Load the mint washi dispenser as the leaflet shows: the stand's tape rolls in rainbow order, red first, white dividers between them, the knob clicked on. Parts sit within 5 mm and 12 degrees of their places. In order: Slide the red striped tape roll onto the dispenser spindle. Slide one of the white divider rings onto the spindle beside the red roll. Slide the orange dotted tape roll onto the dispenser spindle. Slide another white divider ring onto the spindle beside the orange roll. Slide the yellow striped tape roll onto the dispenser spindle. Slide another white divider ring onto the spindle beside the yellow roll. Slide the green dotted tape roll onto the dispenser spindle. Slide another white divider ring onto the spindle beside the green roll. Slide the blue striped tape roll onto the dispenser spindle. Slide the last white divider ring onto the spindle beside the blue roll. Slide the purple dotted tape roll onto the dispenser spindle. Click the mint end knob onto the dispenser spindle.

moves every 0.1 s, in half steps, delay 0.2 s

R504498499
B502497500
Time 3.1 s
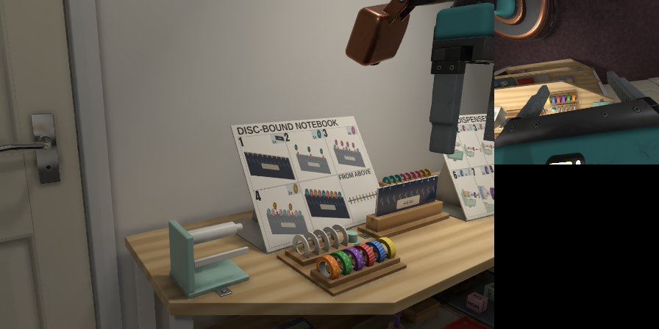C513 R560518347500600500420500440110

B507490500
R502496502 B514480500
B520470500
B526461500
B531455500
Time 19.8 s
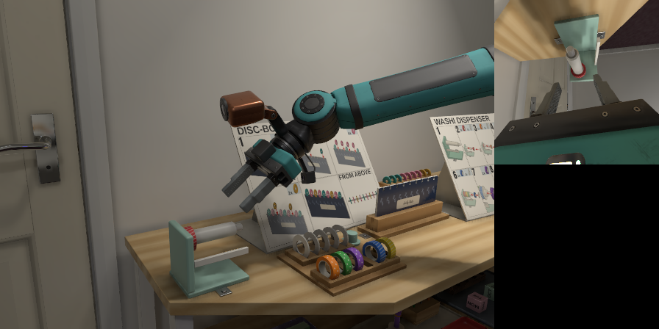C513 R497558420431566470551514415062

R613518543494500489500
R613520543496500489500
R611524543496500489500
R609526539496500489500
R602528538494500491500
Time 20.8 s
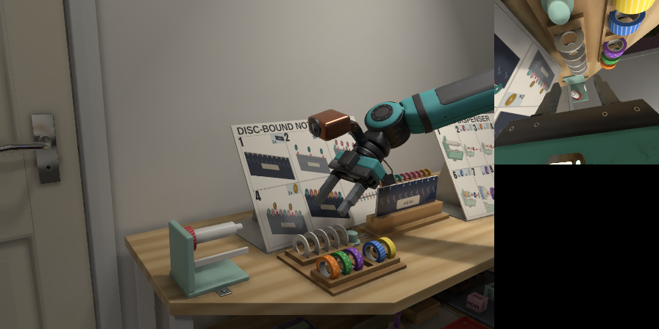C513 R545568438440571464551500414062

R517502505
R511500504
R507500503
R506498501
hold
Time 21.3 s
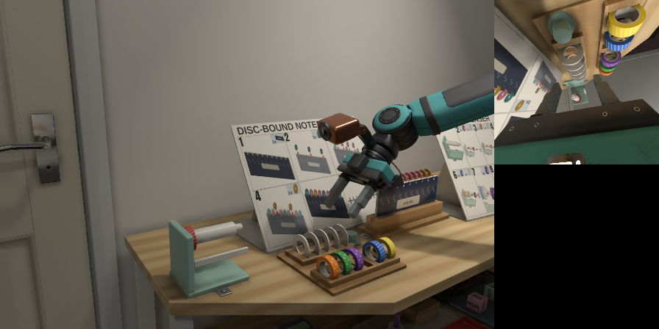C513 R550570440440572464551500414062

hold
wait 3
R502512502
R500530502
R500546502
R502550500
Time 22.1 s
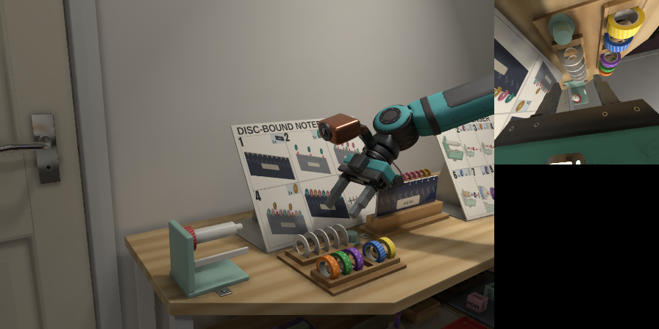C513 R551571440440572464551500414062

R502544500
R504538499
R502528500
R502520502
R502510500
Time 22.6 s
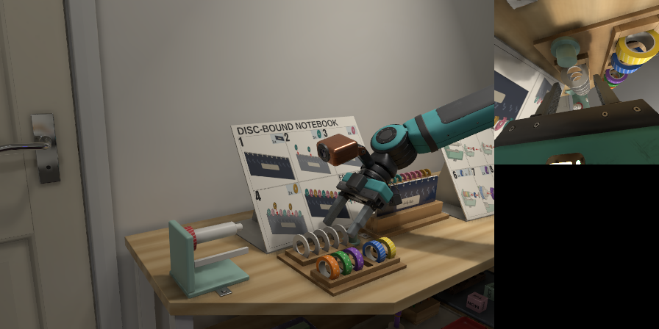C513 R550582440440572464551500414062

hold
hold
R502496500500500500497
hold
R502496500500500500497
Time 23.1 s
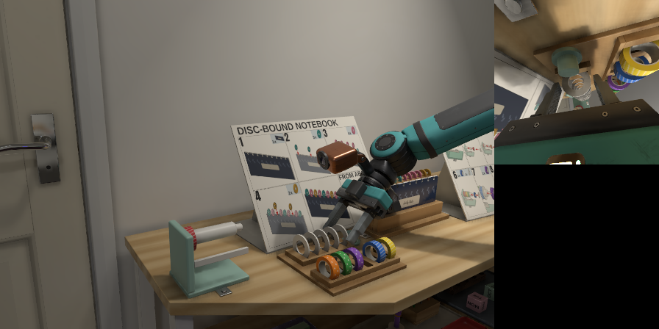C513 R550585440440572464551500414062

hold
R504498499500500500497
hold
R502498500500500500497
hold
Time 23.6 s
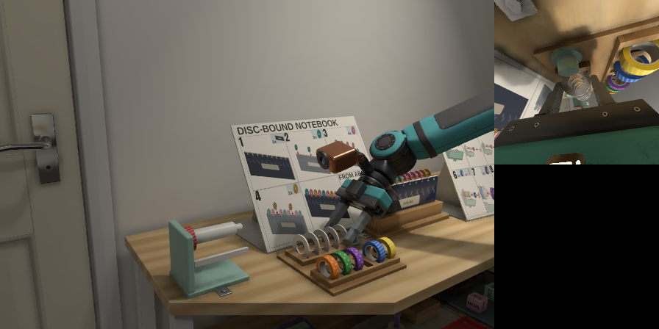C513 R550585440440572464551500414053

R502496500500500500497
hold
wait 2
R502476500
R500454500
R494424499502500502500
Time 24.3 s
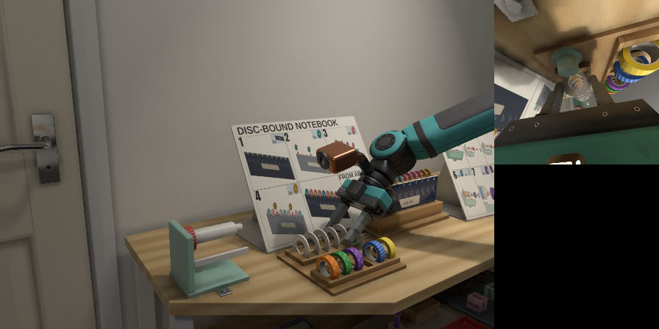C513 R550585440441572464551500414050

R483408495504500501500
R455408486507500503500
R425422479509500506500
R402446473510500508500
R393466471512500508500
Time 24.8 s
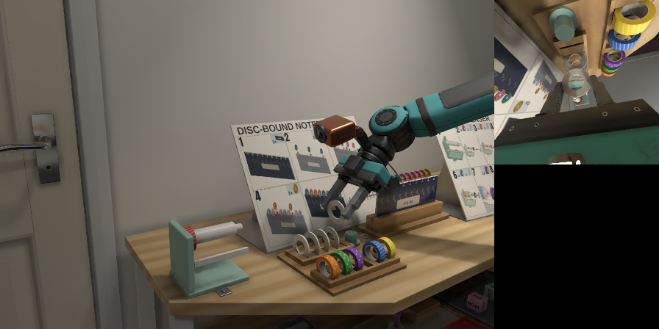C513 R548571440440572465551501414050

R389490469512500508500
R389506469512500510500
R397518468510500510500
R410522465510500508500
R429520466
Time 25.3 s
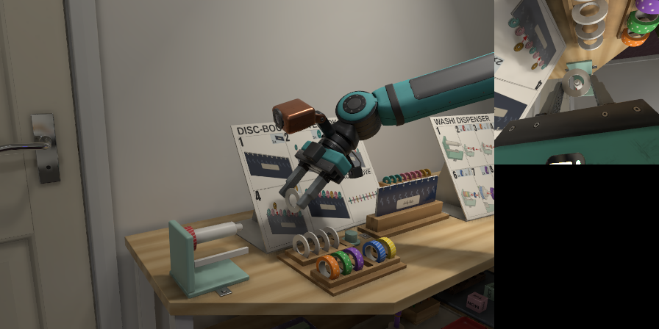C513 R521563433436572473551513415050

R446516473505500503500
R466508480
R479506487
R490500492
R493498495
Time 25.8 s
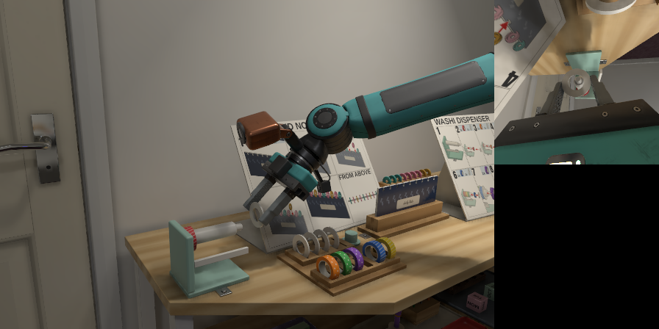C513 R504568426434571476551519416050

R497498496
R500498498
R502498498
hold
hold
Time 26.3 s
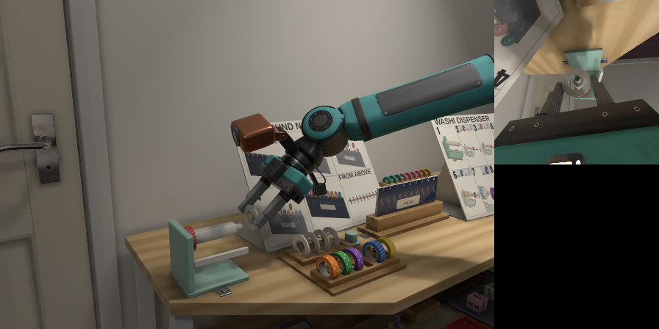C513 R502569425434571476551519416050

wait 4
R491506496
R478516490
R471520485
R473512485
R477502484498500502500
R475498484
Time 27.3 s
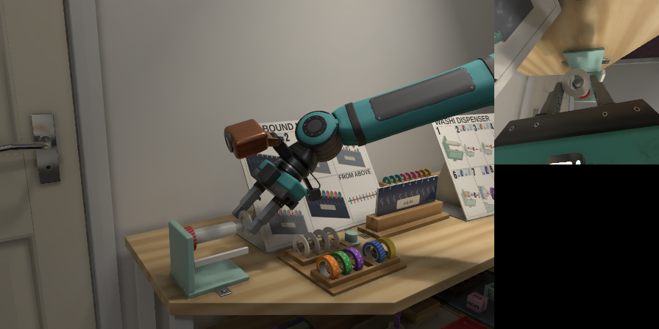C513 R498572423434571476551519416050

R472496483
R470496479
R460496473
R452496468
R449496466
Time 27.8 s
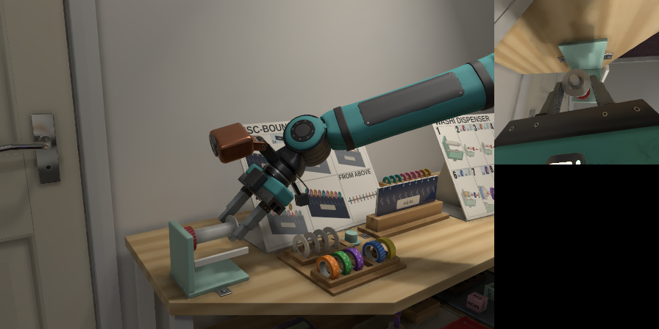C513 R491572419433570476551519416051

R449496466
R452496468
R459496473
R470496481
R479494485
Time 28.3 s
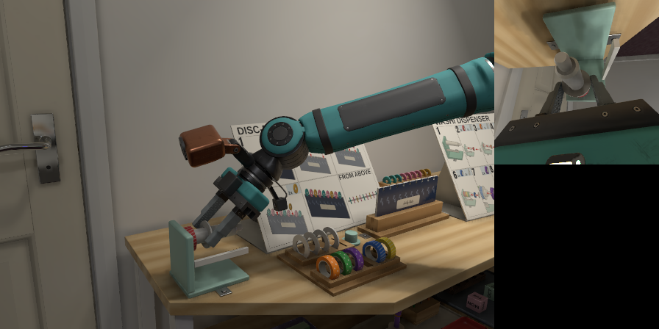C513 R479573411433571476551519416050

hold
R497496496
hold
hold
R502496500500500500512
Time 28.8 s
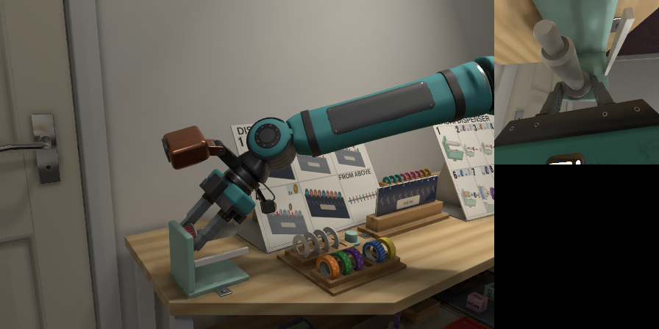C513 R474573408433570476551519416050

hold
hold
hold
hold
hold
R516480507
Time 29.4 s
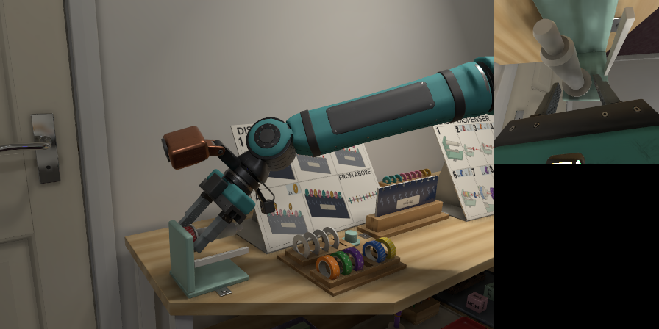C513 R474573408433571476551519416062

R531460515
R553436525
R572430530498500498500
R593440522493500497500
R612460510491498496497
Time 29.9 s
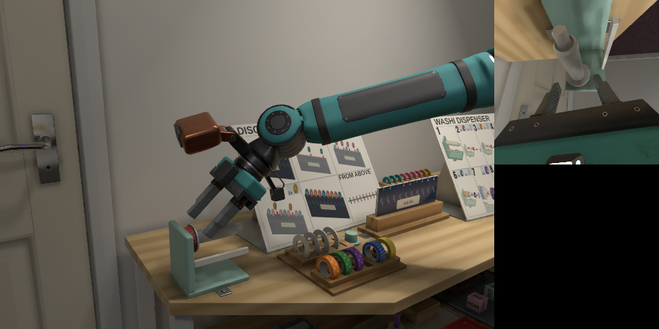C513 R480565412433570476551519416062

R621486492489498494500
R625504484488500492497
R622522480488500492500
R622528480489500494500
R616534481489500494500
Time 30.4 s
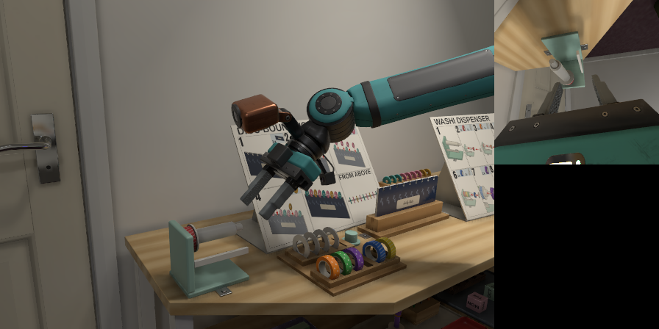C513 R507560412436571470551510415056

R608534480491500494500
R589532484493498495500
R571526487495498497500
R549518491
R533510494
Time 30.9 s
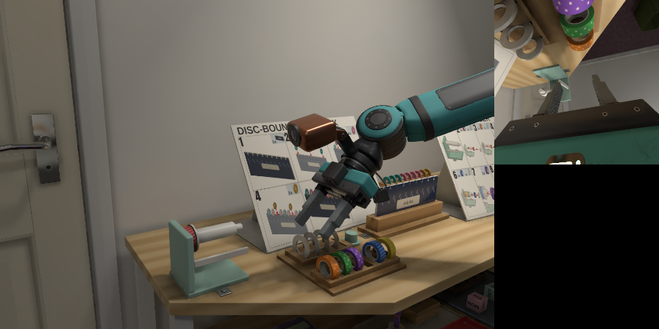C513 R530568408438570464552502414056

R520506496500500498500
R512502498
R508498499
R506498499
hold
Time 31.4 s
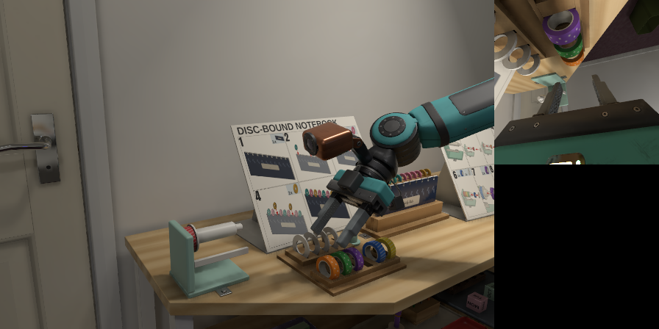C513 R537571406440571463552500415056

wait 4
R502512500
R502528500500502500500
R502544500
R504548499
R502544500
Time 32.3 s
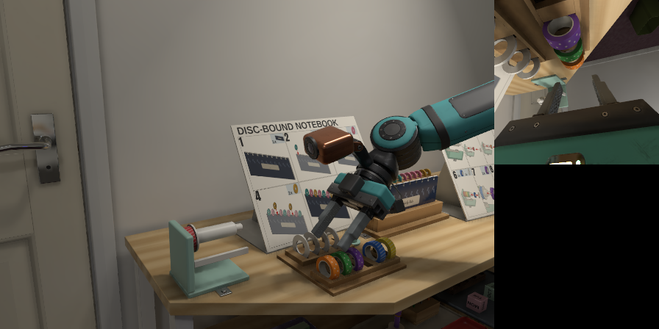C513 R537574406440571463552500414056

R502538500
R502528500
R504520499
hold
R502502500
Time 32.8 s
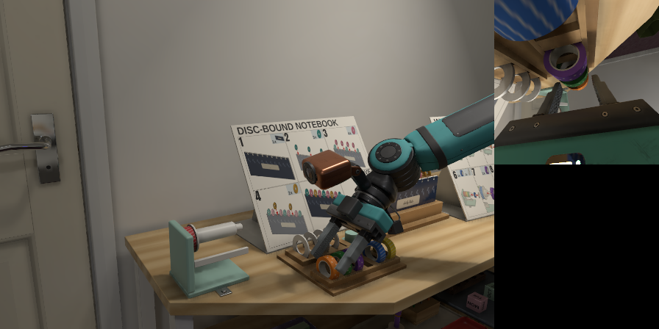C513 R537584406439571464551500414056

hold
R502498500500500500497
hold
R502496500500500502497
R502496500
